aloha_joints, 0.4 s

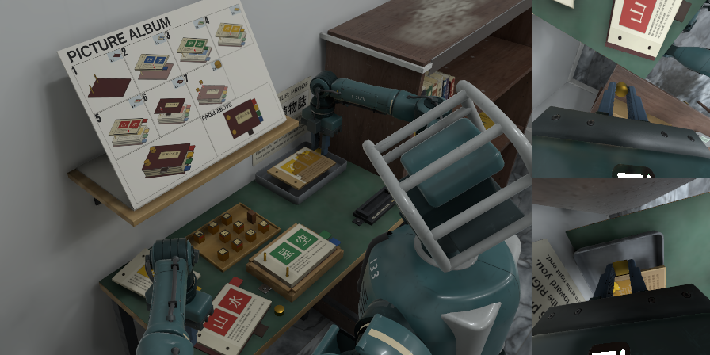R joints 104 61 -106 64 -82 90 -77, 513 -497 56, -1 0 -100, -98 17 1, 24. L joints 133 54 -126 115 112 -81 149, 398 251 105, -1 1 -100, -99 -14 1, 21. Torso joints 256. Base. Camera -76 708 970, 43 -67 -61, -84 -54 0
[2.320, 0.947, -2.206, 2.011, 1.955, -1.422, 2.605, 0.19, 1.807, 1.065, -1.843, 1.125, -1.436, 1.567, -1.352, 0.22, 0.256, 0.000, 0.000, 0.000]

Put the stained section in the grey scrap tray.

[2.320, 0.947, -2.206, 2.011, 1.956, -1.422, 2.605, 0.00, 1.795, 1.044, -1.841, 1.072, -1.433, 1.564, -1.384, 0.00, 0.256, 0.000, 0.000, 0.000]
